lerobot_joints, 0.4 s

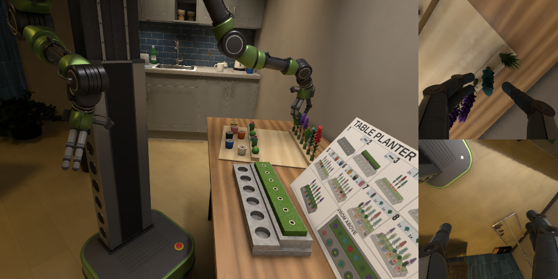R joints -2 -41 117 1 -107 34, 137 -266 119, 7 -35 -93, 89 -40 22, 126, tips 0 -75 146, 12 74 147, -12 74 147. L joints 50 23 59 -20 -46 -148, 433 687 134, -1 0 -100, 30 96 0, 47, tips 0 32 145, 12 -32 147, -12 -32 147. Torso joints 828. Base. Camera 796 -467 453, -58 71 -40, 75 65 6
{"right_j1.pos": -2.1, "right_j2.pos": -41.2, "right_j3.pos": 117.0, "right_j4.pos": 0.6, "right_j5.pos": -106.9, "right_j6.pos": 34.4, "right_grip.pos": 100, "right_thumb_x.pos": 0.0, "right_thumb_y.pos": -74.9, "right_thumb_z.pos": 145.6, "right_index_x.pos": 11.5, "right_index_y.pos": 73.7, "right_index_z.pos": 146.7, "right_middle_x.pos": -11.5, "right_middle_y.pos": 73.7, "right_middle_z.pos": 146.7, "left_j1.pos": 50.1, "left_j2.pos": 23.4, "left_j3.pos": 58.8, "left_j4.pos": -20.1, "left_j5.pos": -46.5, "left_j6.pos": -148.2, "left_grip.pos": 37, "left_thumb_x.pos": 0.0, "left_thumb_y.pos": 32.4, "left_thumb_z.pos": 145.0, "left_index_x.pos": 11.5, "left_index_y.pos": -31.6, "left_index_z.pos": 146.5, "left_middle_x.pos": -11.5, "left_middle_y.pos": -31.6, "left_middle_z.pos": 146.6, "t1.pos": 828.3, "forward.pos": 0.0, "left.pos": 0.0, "turn_left.pos": 0.0}

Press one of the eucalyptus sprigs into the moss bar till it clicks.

{"right_j1.pos": -2.1, "right_j2.pos": -41.2, "right_j3.pos": 117.0, "right_j4.pos": 0.6, "right_j5.pos": -106.9, "right_j6.pos": 34.4, "right_grip.pos": 100, "right_thumb_x.pos": 0.0, "right_thumb_y.pos": -74.8, "right_thumb_z.pos": 145.6, "right_index_x.pos": 11.5, "right_index_y.pos": 73.6, "right_index_z.pos": 146.8, "right_middle_x.pos": -11.5, "right_middle_y.pos": 73.6, "right_middle_z.pos": 146.8, "left_j1.pos": 50.2, "left_j2.pos": 24.3, "left_j3.pos": 54.4, "left_j4.pos": -21.4, "left_j5.pos": -43.0, "left_j6.pos": -146.4, "left_grip.pos": 27, "left_thumb_x.pos": 0.0, "left_thumb_y.pos": 26.0, "left_thumb_z.pos": 145.1, "left_index_x.pos": 11.5, "left_index_y.pos": -23.8, "left_index_z.pos": 146.6, "left_middle_x.pos": -11.5, "left_middle_y.pos": -23.8, "left_middle_z.pos": 146.6, "t1.pos": 828.3, "forward.pos": 0.0, "left.pos": 0.0, "turn_left.pos": 0.0}
